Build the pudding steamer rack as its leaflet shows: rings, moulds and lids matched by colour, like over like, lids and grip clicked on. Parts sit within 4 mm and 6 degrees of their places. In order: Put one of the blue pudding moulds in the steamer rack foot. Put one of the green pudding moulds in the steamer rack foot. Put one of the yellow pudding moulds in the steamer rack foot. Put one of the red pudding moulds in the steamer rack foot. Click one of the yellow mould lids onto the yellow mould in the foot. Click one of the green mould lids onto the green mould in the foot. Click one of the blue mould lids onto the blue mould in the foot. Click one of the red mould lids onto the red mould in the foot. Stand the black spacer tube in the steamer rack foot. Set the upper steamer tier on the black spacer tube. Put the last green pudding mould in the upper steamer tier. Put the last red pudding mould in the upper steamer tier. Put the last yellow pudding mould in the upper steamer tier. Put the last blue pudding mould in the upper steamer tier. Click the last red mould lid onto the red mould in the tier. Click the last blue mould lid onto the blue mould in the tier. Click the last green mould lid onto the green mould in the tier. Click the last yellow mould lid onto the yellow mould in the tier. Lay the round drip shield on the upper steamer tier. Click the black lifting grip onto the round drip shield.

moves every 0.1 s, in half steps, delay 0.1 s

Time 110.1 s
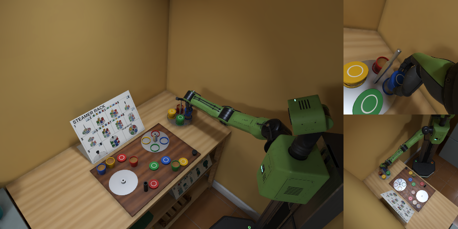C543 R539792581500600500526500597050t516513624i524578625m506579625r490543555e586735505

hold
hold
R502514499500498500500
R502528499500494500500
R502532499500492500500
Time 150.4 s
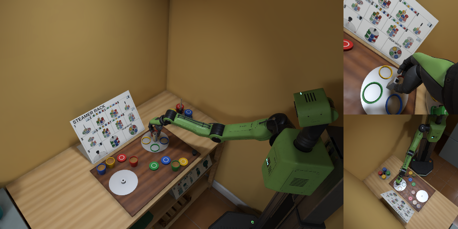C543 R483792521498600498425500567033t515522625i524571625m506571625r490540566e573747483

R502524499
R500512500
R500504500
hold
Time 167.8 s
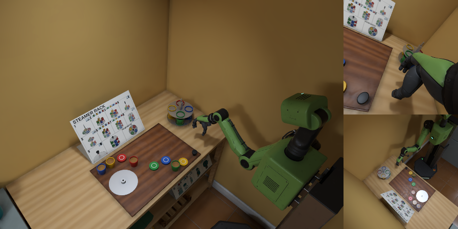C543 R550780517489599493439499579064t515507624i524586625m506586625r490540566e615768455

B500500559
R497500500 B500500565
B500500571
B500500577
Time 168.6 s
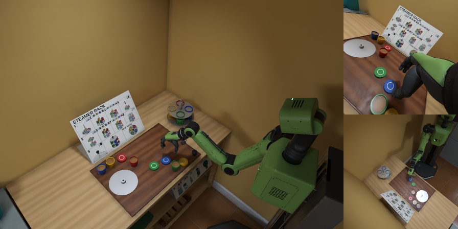C543 R503780476493599489412499548064t515507624i524586625m506586625r490540566e588768446

B500500580
B500500577
B500500572
B500500566
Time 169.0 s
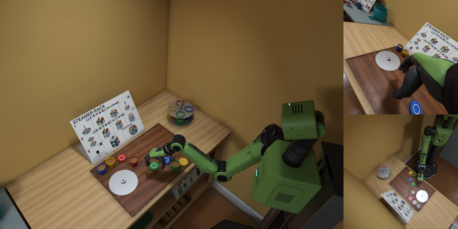C543 R485780445496599488404499527064t515507624i524586625m506586625r490540566e575768435

B500500559
B500500550
B500500541
B500500531
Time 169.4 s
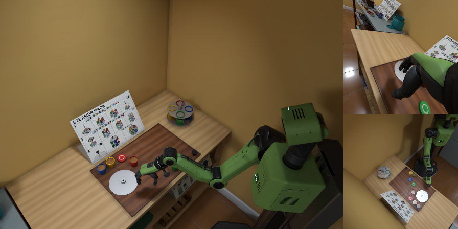C543 R477780421498599487401499511064t515507624i524586625m506586625r490540566e567768426

R501500502 B500500521
B500500510
R501500502
hold
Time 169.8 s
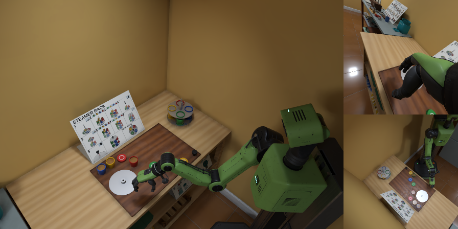C543 R476780414498599487400499506064t515507624i524586625m506586625r490540566e565768422

hold
hold
R504502512500506500500
R510504527497514500500
R520508548496524501500
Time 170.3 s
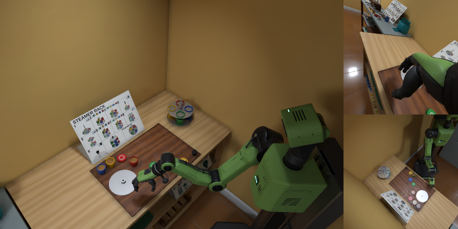C543 R476780416498599487400499509064t515507624i524586625m506586625r490540566e566769424

R529510563494530502500
R534514571494534502500
R537514572494536502500
R540514572494538502500
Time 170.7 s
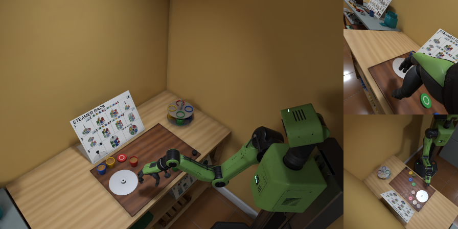C543 R481782427494599484404499527064t515507624i524586625m506586625r490540566e572772431

R544514571494538502500
R546514570494538502500
R548514566495536504500
R551516567494536505500
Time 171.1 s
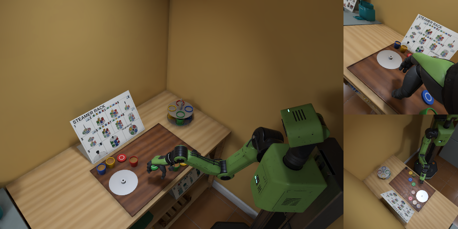C543 R490785441488598482415499552064t515507624i524586625m506586625r490540566e582774443

R555516566494538505500
R561516567494538505500
R566516563495536506500
R569518561495536506500
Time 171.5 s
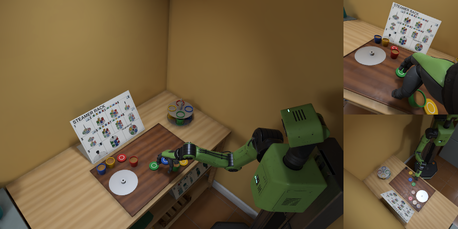C543 R501789455479596481432500574064t515507624i524586625m506586625r490540566e595774457

R568518557495534506500
R557514545496526505500
R541510529498518504500
R522506514
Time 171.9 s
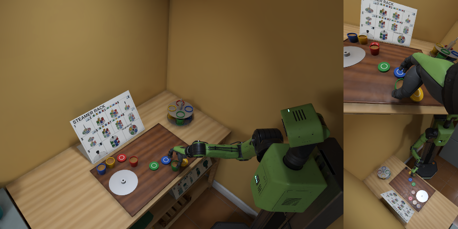C543 R514792467471594484451500587064t515507624i524586625m506586625r490540566e610768470

R508502504
hold
hold
hold
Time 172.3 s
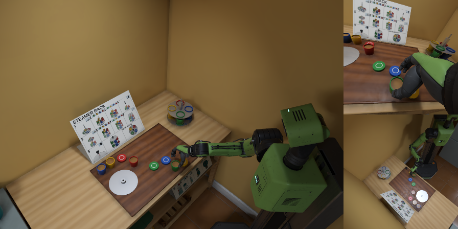C543 R517793469469594485454500589064t515507624i524586625m506586625r490540566e613767473

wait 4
R497500500
hold
hold
hold
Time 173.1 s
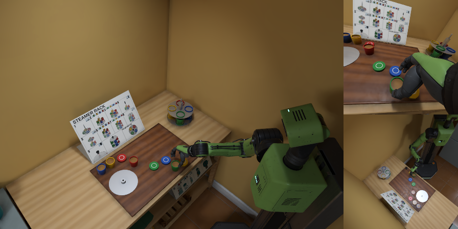C543 R517793469469594485454500589064t515507624i524586625m506586625r490540566e613767473

R500512500500498500500
R500526500500494500500
R500538500500492500500
R500542500500490500500
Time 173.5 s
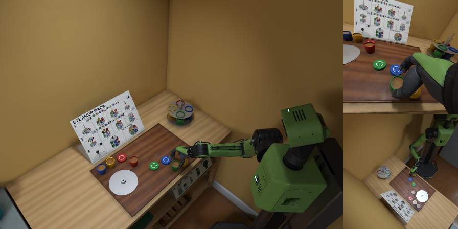C543 R517796469470594484452500588064t515507624i524586625m506586625r490540566e614767473

R500536500500492500500
R500524500500494500500
R500512500
hold
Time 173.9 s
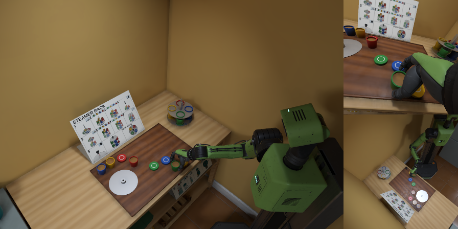C543 R517803469471594482447500585064t515507624i524586625m506586625r490540566e617768471

hold
Rt500506500i500495500m500496500
Rt500514500i500488500m500488500
Ri500488500m500488500
Rt500502500i500497500m500496500
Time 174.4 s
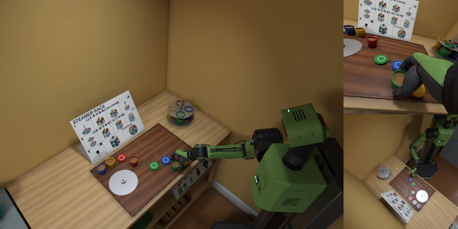C543 R517803469471594482447500585048t515515624i524578625m506579625r490540566e617768471

Rt500505499i499499499
Rt501514498i499495499m500496498r500500497
Rt501522496i499491499m500492498
Rt501520497r500500497
Rt501521496i499488499m500489498r500500497
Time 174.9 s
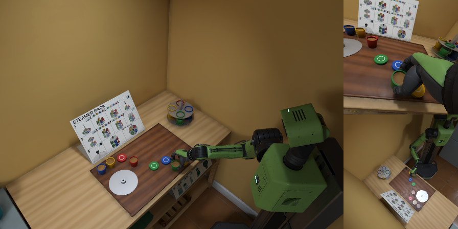C543 R517803469471594482447500585046t515517624i524578625m506578625r490540563e617768471

Ri499487498m500488497
Rr500500497
Rr500501497
hold
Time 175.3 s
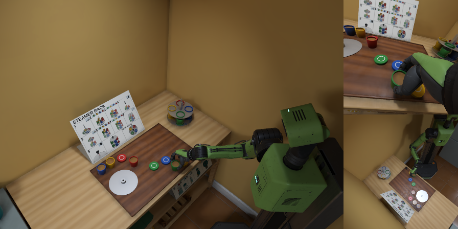C543 R517803469471594482447500585045t515518624i524577625m506578625r490540560e617768471

R500496500
R500482500500504500500r500501498
R498464501500510500500
R493456517500518500500
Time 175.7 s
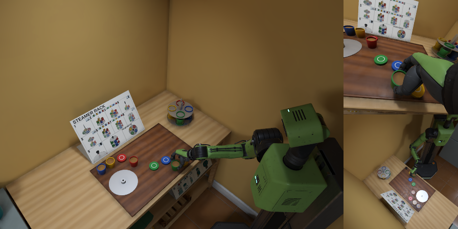C543 R517802469471594482448500586045t515518624i524577625m506578625r490541558e616767471

R487458539500528500500t502521495r500501499
R482466557500534500500
R482474567500538500500
R486478569500538500500
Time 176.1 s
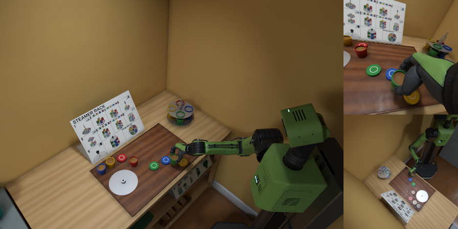C543 R514794476468594488465500594045t515517624i524577625m506577625r490543556e610766475

R488478568500538500500
R489478567500538500500
R492480567502538499500
R497480567502538499500
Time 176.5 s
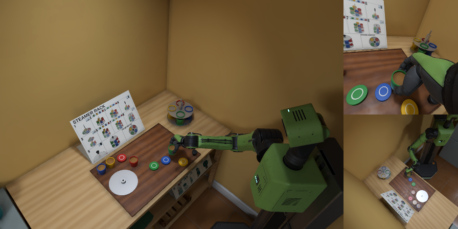C543 R511790490466594497492500600045t515517624i524577625m506577625r490543556e601762479

R498480566500538500500
R500480564500538500500
R503482565500538500500
R504482566500538500500
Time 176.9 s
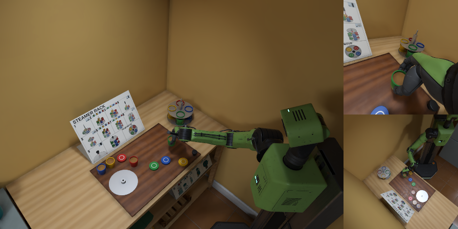C543 R510786504467594506520500598045t515517624i524577625m506577625r490543556e593758482

R507480567500538500500
R508480569500538500500
R511480569500538500500
R514480574502538499500t503522496m499490498
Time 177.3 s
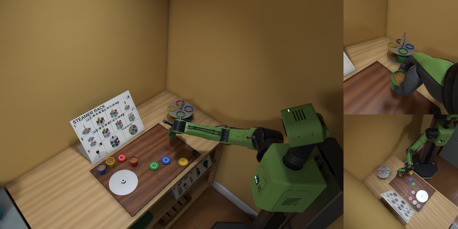C543 R511782519470594515546500589045t515517624i524577625m506577625r490543556e586754485

R518480579502538499500
R521478586501538502500
R527474592501536502500
R533474597502532499500
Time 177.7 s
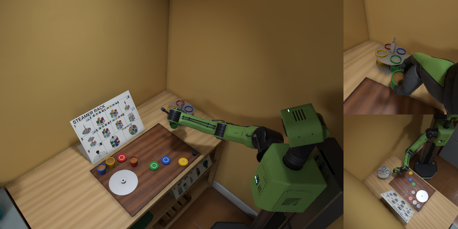C543 R514778536475594523569500572045t516517624i524577625m506577625r490543556e579747488

R538474601500528500500
R543480600500522500500
R543488590501514502500
R530510558
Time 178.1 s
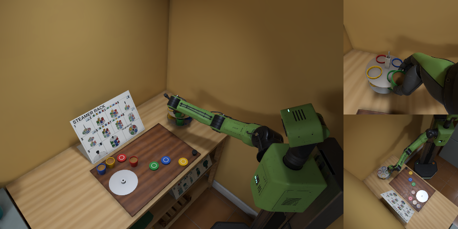C543 R521774557481594527583500556045t516517624i524577625m506577625r490543556e574737493

R515528524503498500500
R502526503
Rt500522495m501490497
hold
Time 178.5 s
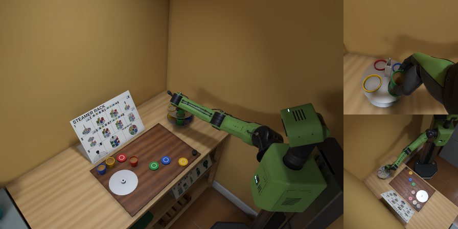C543 R525778565481594528584500555045t516517624i524577625m506577625r490543556e574735494

R500498497
hold
hold
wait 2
R499508498500498500500
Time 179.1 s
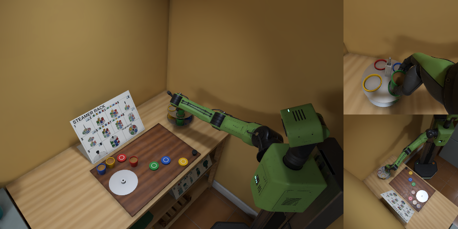C543 R525778565481594529583500555045t515517624i524577625m507577625r490543556e574735494

R499516498
R499522498500498500500
R500520500500498500500t502516497i499491499m500492498
R500512500500498500500t501506500i500497500m500497500
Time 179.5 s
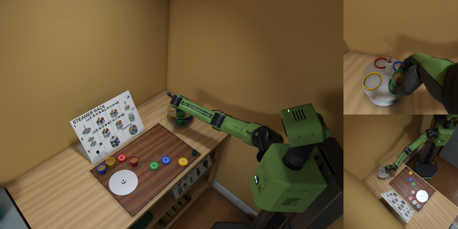C543 R525781565481594528583500556045t515517624i524577625m507577625r490543556e574736494

Rt500499500i500501500m500501500
Rt499498500i500502500m500502500
Rt500497500i500503500m500503500
Rt500496500i500504500m500504500
Rt500494500i500506500m500506500r500498504
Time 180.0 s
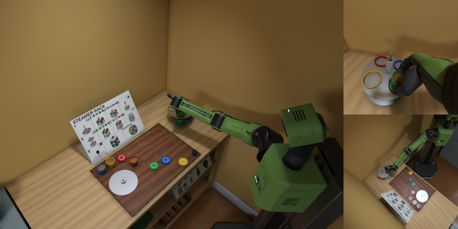C543 R525782565480594528582500557050t515514625i524579625m507580625r490543556e574736494

Ri499504500m500504500r500497506
Rr500498507
Rt500499500r500500506
hold
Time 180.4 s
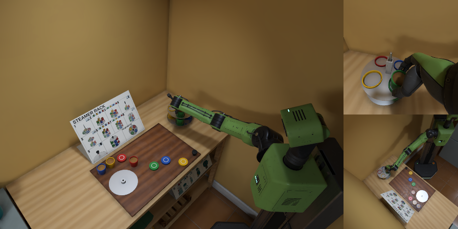C543 R525782565480594528582500557061t515509625i524584625m507585625r490540562e574736494

hold
R499480498500502500500r500500501
R496462495
R481446484500494500500
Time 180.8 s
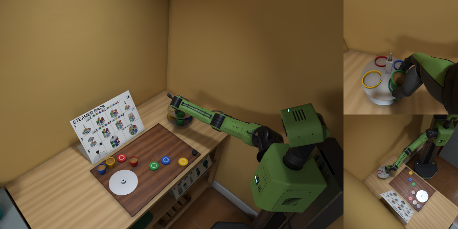C543 R525781565481594528583500556061t515508625i524584625m507585625r490541565e574736494

R465444469499484498500
R453464455496474498500
R447494447495468496500
R444510444495464496500
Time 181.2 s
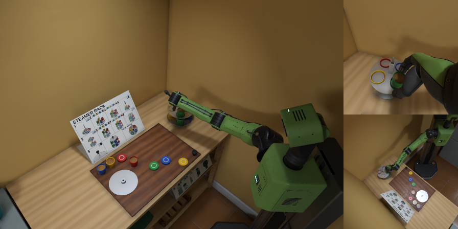C543 R518771559479594525576500565061t515508625i524584625m507585625r490540566e573735494

R444512444498462497500i500501500
R447510444498462497500
R450510442498462497500
R452510444498462497500
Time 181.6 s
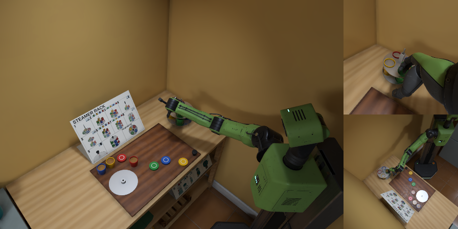C543 R507773547476596517557500582061t515508625i524585625m507585625r490540566e573740490

R453510442498464497500
R455510441498464497500
R457510440498462497500
R458510439499462496500
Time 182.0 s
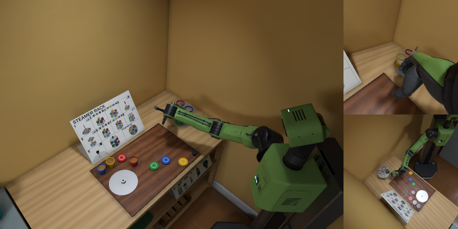C543 R498775534475596509533500595061t515508625i524585625m507585625r490540566e572745486

R460510438499462496500
R461510437499464496500
R460510435499464496500
R463512433499464496500
